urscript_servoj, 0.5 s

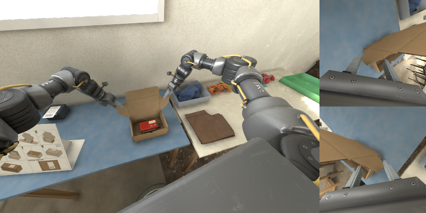R joints 87 42 -95 69 -66 26 -89, 622 -300 1011, 4 50 -87, 51 -76 -41, 59. L joints 90 6 -104 48 -59 33 -83, 657 30 1011, -6 -50 -87, -66 -63 41, 60. Torso joints 824. Base. Camera 123 -31 1519, 62 -27 -74, -40 -92 0
servoj([1.5258, 0.7323, -1.6548, 1.2013, -1.1533, 0.4455, -1.5593]) # right
rq_move(118) # right
servoj([1.5674, 0.1056, -1.8123, 0.8336, -1.0370, 0.5724, -1.4415]) # left
rq_move(115) # left
set_torso([0.824])
set_base([0.000, 0.000, 0.0000])

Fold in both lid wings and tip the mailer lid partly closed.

servoj([1.4858, 0.6866, -1.5488, 1.2061, -1.2233, 0.3896, -1.1176]) # right
servoj([1.5395, 0.0285, -1.7047, 0.7397, -1.1502, 0.5133, -1.0833]) # left
set_base([0.000, 0.000, -0.0002])
